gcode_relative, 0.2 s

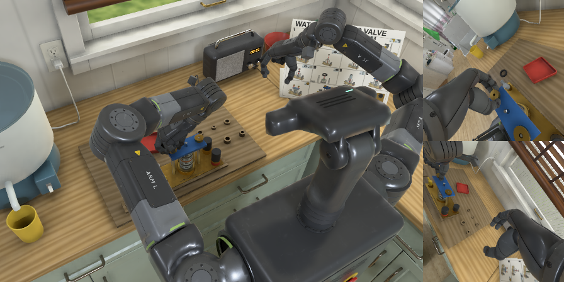R 459 -292 302, 0 -1 -100, 85 52 0, 52, tips 15 13 124, 24 80 125, 6 81 125, -10 40 66, -22 39 60. L 469 55 153, 0 -1 -100, -22 -98 1, 19, tips 15 -30 124, 24 -62 125, 5 -65 125, -10 -41 57, -22 -42 51. Base. Camera -178 337 994, 55 -36 -75, -50 -87 5

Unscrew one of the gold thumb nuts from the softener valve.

T2 G91 G1 X0.8 Y0.0 Z0.8 A0.4 B0.2 C23.8 S5.2
T2 M100 (thumb) -1.8 19.4 7.1
T2 M100 (index) 2.3 -10.0 3.2
T2 M100 (middle) 0.0 -9.8 4.2
T2 M100 (ring) 1.4 1.3 0.2
